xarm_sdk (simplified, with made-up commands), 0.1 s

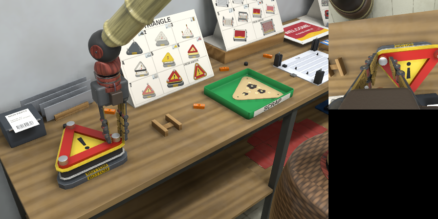R 584 333 98, -1 0 -100, 8 100 0, 33. Base. Camera -140 688 709, 67 -50 -55, -60 -80 -1
arm.set_servo_cartesian([583.6, 332.9, 98.4, -179.9, -0.3, 175.3])
arm.set_gripper_position(211)
base.move(0.0, 0.0, 0.0)

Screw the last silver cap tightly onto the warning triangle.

arm.set_servo_cartesian([583.2, 332.4, 98.4, -179.9, -0.4, 197.3])
arm.set_gripper_position(108)
base.move(0.1, 0.1, 0.0)
